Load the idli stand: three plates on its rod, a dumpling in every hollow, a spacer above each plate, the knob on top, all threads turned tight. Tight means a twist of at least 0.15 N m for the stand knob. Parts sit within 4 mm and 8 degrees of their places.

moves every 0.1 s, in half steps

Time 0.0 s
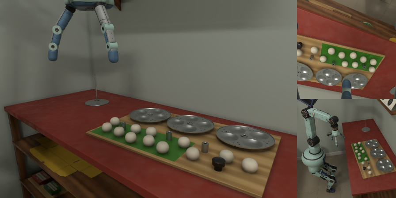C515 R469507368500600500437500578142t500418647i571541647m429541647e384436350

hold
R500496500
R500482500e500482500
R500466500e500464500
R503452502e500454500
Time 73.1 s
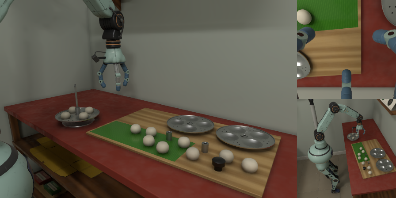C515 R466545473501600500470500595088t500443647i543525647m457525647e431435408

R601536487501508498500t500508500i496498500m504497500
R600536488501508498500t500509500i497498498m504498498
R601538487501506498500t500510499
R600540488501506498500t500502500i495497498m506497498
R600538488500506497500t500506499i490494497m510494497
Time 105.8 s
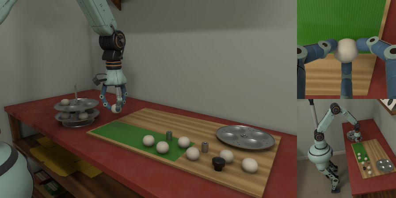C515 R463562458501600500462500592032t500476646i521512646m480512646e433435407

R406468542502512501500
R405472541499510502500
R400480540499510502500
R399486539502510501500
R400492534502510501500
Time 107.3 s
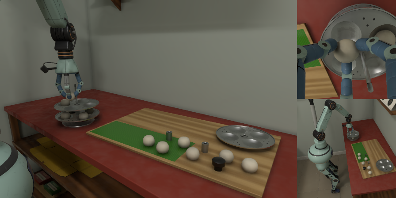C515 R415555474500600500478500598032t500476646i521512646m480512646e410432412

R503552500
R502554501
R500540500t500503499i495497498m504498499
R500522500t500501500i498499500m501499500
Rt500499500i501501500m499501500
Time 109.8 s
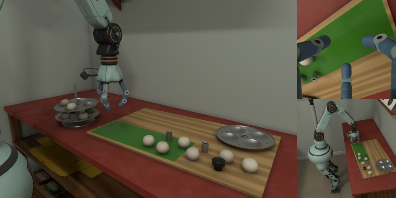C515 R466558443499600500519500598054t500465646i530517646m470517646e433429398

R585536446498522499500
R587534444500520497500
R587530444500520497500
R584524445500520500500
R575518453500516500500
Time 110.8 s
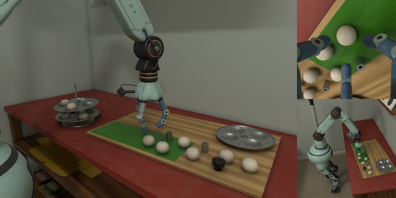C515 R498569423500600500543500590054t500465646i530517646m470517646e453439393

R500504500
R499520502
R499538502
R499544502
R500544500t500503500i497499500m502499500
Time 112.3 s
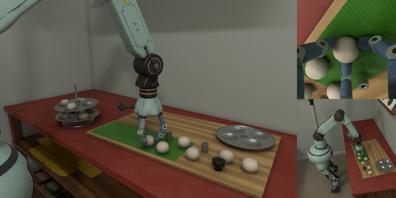C515 R498582423500600500543500590039t500473647i524514646m477513647e458446397

Rt500503500i496498500m502499500
Ri499499500
Rt500505498i495497498m506496498
Rt500508497i491495496m510494496
Rt500507497i493496497m509495496
R497498500
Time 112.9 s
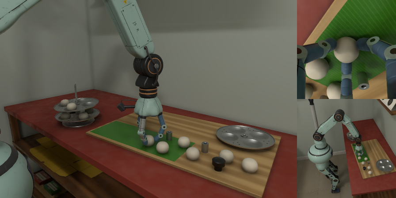C515 R498582423500600500543500590034t500475647i522513646m478513647e458446397

R490482510
R479466522m507495497
R459462544500498500500
R441464563500494500500
R431466572500492500500
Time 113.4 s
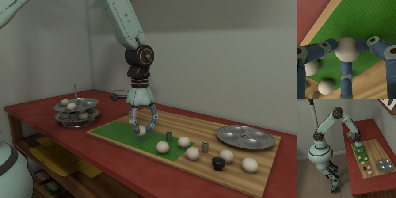C515 R489574432500600500541500591033t500476646i522512646m479512646e450441399

R429466574500494500500i492496497
R428466576500494500500t500506498i491495496m509495496
R429468574500494500500t500505498i492496497m507496497
R431468572502494501500i492496497m509495497
R429468574502494501500i493497497m507496497
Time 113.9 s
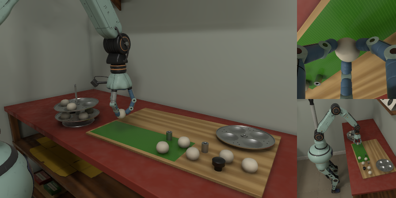C515 R469565452501600500535500594032t500477646i521512646m479512646e437436406

R429470574500494503500i492496497m508496497
R431470575500494503500i493496497m507497497
R430474577502492501500i492496497m508496497
R428480576500492500500i493496497m507497497
R428484576500494500500t500505498i492496497m508496497
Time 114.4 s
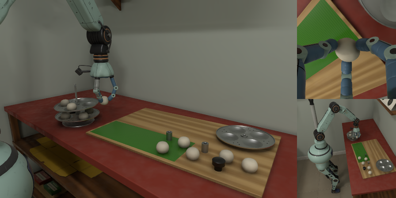C515 R449557472501600500529500596031t500477646i521512646m480512646e426436412

R428486576502494501500t500504499i494497498m506497498
R437488565t500505498i493496497m507496497
R450490552502496501500t500504499
R473494530i494497498m506497498
R492498509
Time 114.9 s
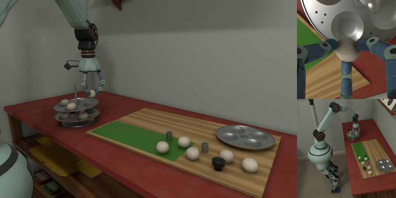C515 R434554488500600500525500597031t500476646i521512646m480512646e419440419

hold
hold
R500500500
R497502500
R488506498500506500500
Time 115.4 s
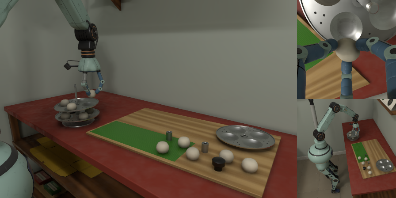C515 R433554488500600500525500597032t500477646i521512646m480512646e419440419

R481512495499510502500
R485530496499508502500
R493546499500506500500
R497544500
R500532500t500503499i495497498m505498498
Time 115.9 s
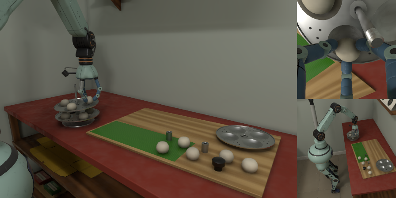C515 R430563487500600500532500595032t500477646i521512646m480512646e418443423

R500518500t500501500i498499500m502499500
Rt500499500i501501500m499501500
Rt500497500i503502500m497502500
Rt500495500i504503500m496503500
Rt500493500i506503500m494503500
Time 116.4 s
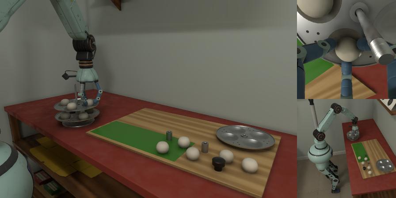C515 R430565487500600500532500595038t500474646i524514646m477514646e419444424

Ri504502500
hold
R500496500t500496500i503502500m496502500
R501476498
R506456492
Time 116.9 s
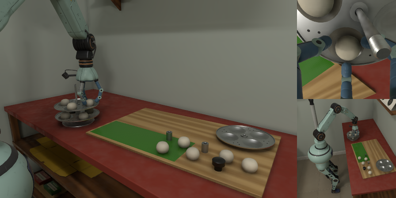C515 R431563487500600500532500595051t500466646i529517646m471517646e418443422

R527458473500506500500
R551470454500512500500
R568478439500516500500
R575482430498520499500
R578488427497520500500
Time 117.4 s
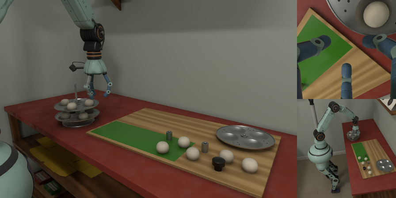C515 R445555474500600500543500590053t500465646i530517646m470517646e424435412

R577492428497520500500
R577496428498520499500
R578500427500520500500
R576506425500520500500
R576512425498518499500
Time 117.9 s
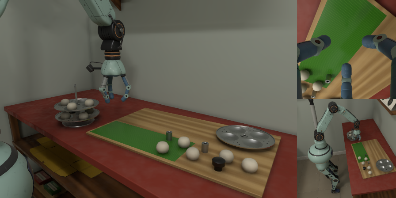C515 R467554454499600500559500581053t500465646i530517646m470517646e433432402

R573520426498518499500
R571528426498520499500
R568532429498520499500
R567536428498520499500
R568534426498520499500
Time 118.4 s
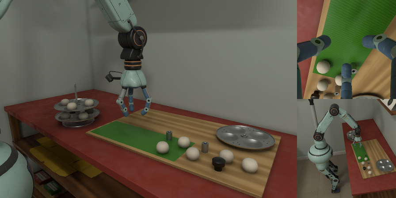C515 R487562435499600500573501569053t500465646i530517646m470517646e444434396

R569530422498520499500
R569524422500518497500
R568518426500518497500
R562514434498516499500
R549510447500512500500
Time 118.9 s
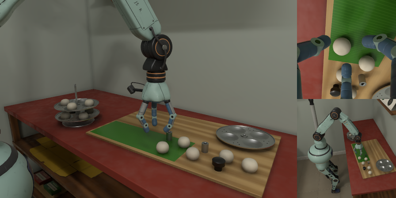C515 R505568415499600500583500555053t500465646i530517646m470517646e456439389

R527504470
R508500491498502499500
R500500500
hold
R500504500
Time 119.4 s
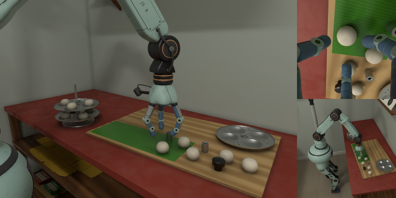C515 R509569411500600500585501553053t500465646i530517646m470517646e458440387

R500520500
R502538501
R502546501
R502544501501500498500
R500536500t500503499i496497499m505497499
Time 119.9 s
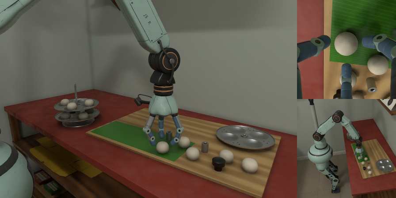C515 R509578411500600500585500553053t500465646i530517646m470517646e463445389

R497528500t500503500i498499500m502499500
R500514500i496498499m504498499
R500504500i500500501m500500501
Rt500502499i497498499m504498499
Rt500504500i497498501m503498501
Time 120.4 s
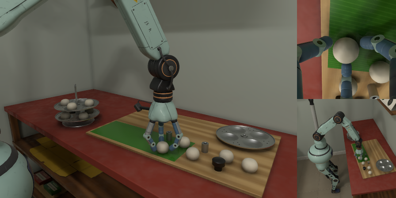C515 R509582411500600500585500553047t500468646i527516646m473516646e464448390

Rm504498500
Rt500503501i497499501m503498501
Rt500504500i496498500m504498500
Rt500504500i496497500m504497500
Rt500500501i496497500m500499500
Rt500501499i498499499m503498499
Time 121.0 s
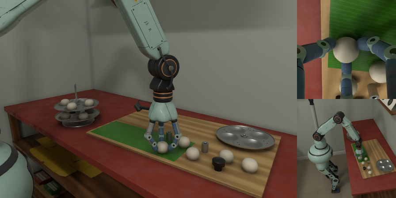C515 R509582411500600500585500553036t500473647i522513647m477513647e464448390

Rt500505498i494497497m507496497
Rt500508497i493496496m509495496
Rt500507498i493496497
R499496502
R491482511
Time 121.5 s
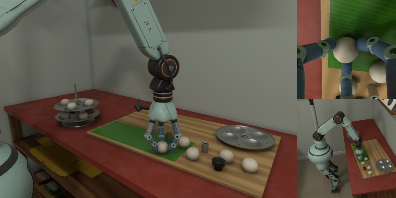C515 R509582411500600500585500553034t500474646i521512646m479513646e464447390

R483468525500498500500
R465464549500496500500
R447466571500492500500
R441468578500492500500
R440468583500492500500
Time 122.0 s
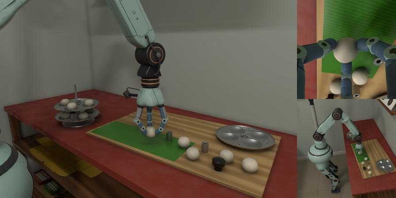C515 R498573425501600500582500557033t500475646i521512646m479512646e454441395

R440470583500492500500
R440472583499492502500
R440472583500492503500
R439474582502492501500
R437472583502492501500m506496498
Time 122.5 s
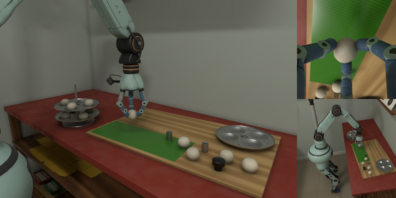C515 R481565448501600500578500563033t500475646i521512646m479512646e442438404

R439474582502492501500t500506498i492496497m507496497
R440474583502492501500t500505498i493496497m507496498
R440476583500492500500t500506498i492496497m508496497
R437476583500492500500t500505498i494496498m506496498
R436478582502492501500
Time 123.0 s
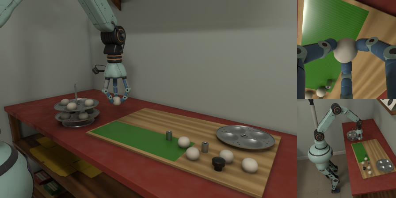C515 R463557471501600499573500569032t500475646i521512646m480512646e432439412

R437478580502492501500i493496497m507496497
R437478580502492501500
R433480579500492500500
R430484580500492500500i494497498m506497498
R427486577502492501500
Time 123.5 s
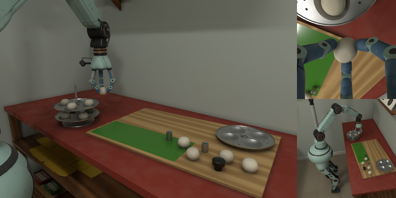C515 R444552492501600499567500574032t500475646i520512646m480512646e423444421

R423488572502492501500i493497497
R419496558502492501500
R420508541502492501500
R429518514500494500500
R442522492500496500500i494496498
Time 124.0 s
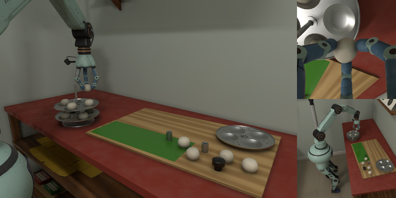C515 R423552505501600499562500578032t500476646i520512646m479512646e414449429

R468514489
R491504495502498501500
hold
hold
R495528496
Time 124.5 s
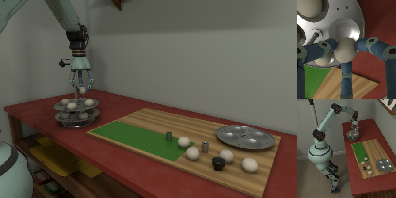C515 R419554503500600500561500579032t500476646i520512646m479512646e412448428

R491554492
R494556495
R498540499t500503499i495498498m505497498
R500524500t500501500i498499500m502499500
Rt500499500i501501500m499501500
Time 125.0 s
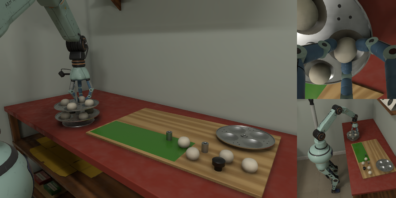C515 R418566502500600500561500579032t500475646i520512646m479512646e412453432

Rt500497500i503502500m497502500
Rt500495500i505503500m496503500
Rt500493500i506503500m494503500
Rt500496500
hold
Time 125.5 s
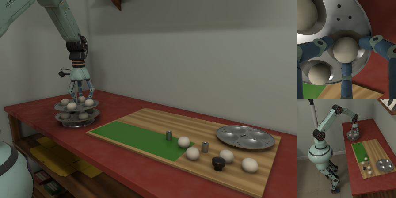C515 R418566502500600500561500579046t500468646i526515646m474516647e412453432

R500494500t500504500i496498500m504497500
R502468501i496498500m504497500
R507442504t500504500m504497500
R528432510500502500500t500501500m502499499
R555438511499504502500t500504499i494497498m506497498
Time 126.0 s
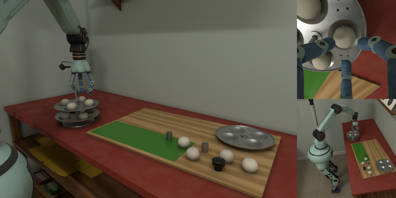C515 R420556503500600500561500579038t500473646i523514646m477513647e413449429

R579456495499506502500t500501500i498499500m502499500
R595476472500506500500t500504499i495497498m506497498
R600494453500506500500t500498501i502501501m498501501
R595504443500506500500t500500501
R590512437498506499500t500499501
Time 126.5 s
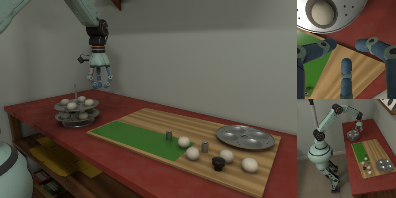C515 R445550496499600500566500576033t500474646i521512646m479512646e424445422

R587516434498506499500
R585522430498506499500
R582524428500506500500
R579524428500506500500
R578526427498506499500
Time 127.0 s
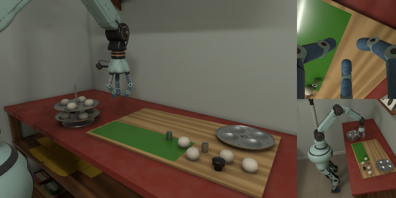C515 R469556477499600500570501572035t500474647i522513646m478513646e435443415

R578526427498506499500
R578526427498506499500
R578528424500506500500
R576526425501506498500
R578526424500506497500
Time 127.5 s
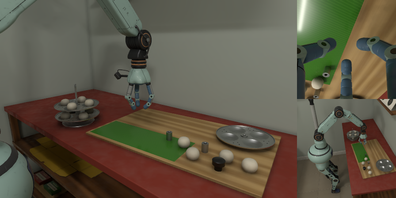C515 R491563457499600500574500568035t500474647i522513646m478513646e447444407

R578524427498506499500
R579522428498506499500
R581520426498506499500
R572514437500506500500
R558510451
